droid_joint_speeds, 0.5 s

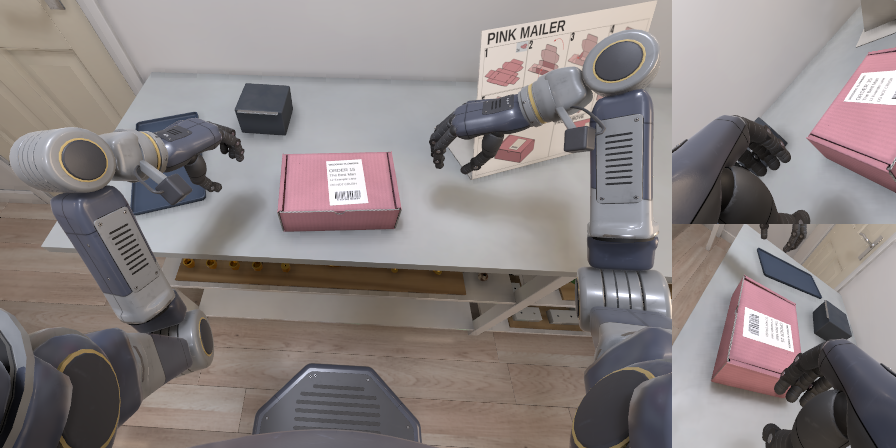R joints 40 55 -38 88 78 -103 -46, 494 -184 158, 3 9 -100, 26 96 9, 30, tips 15 24 124, 21 69 125, 4 69 126, -13 70 121, -28 72 109. L joints 23 26 -2 123 37 -103 -22, 459 216 157, 25 -12 -96, -87 41 -28, 50, tips 15 -14 124, 21 -79 126, 4 -79 125, -12 -80 122, -27 -82 109. Torso joints 477. Base. Camera 102 3 563, 53 3 -85, 5 -100 0

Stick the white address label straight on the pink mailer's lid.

done
